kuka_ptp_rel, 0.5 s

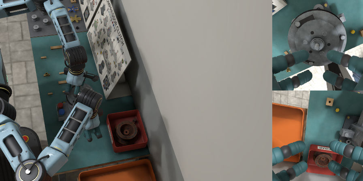R joints 114 82 -101 126 -79 99 129, 369 -315 237, 0 0 -100, -9 100 0, 32, tips 19 -24 109, 19 24 109, -19 24 110, -19 -24 109. L joints 105 -1 -97 87 -74 84 -38, 384 -102 207, 0 0 -100, -57 -82 0, 24, tips 19 20 110, 19 -20 110, -19 -16 109, -19 16 109. Torso joints 696. Base. Camera 135 -960 1553, 30 48 -82, 93 -35 13

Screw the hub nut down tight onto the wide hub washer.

R: GRIP(32.5)
L: PTP_REL {A1 0.05, A2 -0.02, A3 0.07, A4 -0.10, A5 0.05, A6 0.10, A7 -0.06}
L: GRIP(31.9)
L: SET_thumb({thumb_x 0.0, thumb_y 4.9, thumb_z 7.1})
L: SET_index({index_x 0.0, index_y -4.9, index_z 7.1})
L: SET_middle({middle_x 0.0, middle_y -5.6, middle_z 8.2})
L: SET_ring({ring_x 0.0, ring_y 6.1, ring_z 8.2})
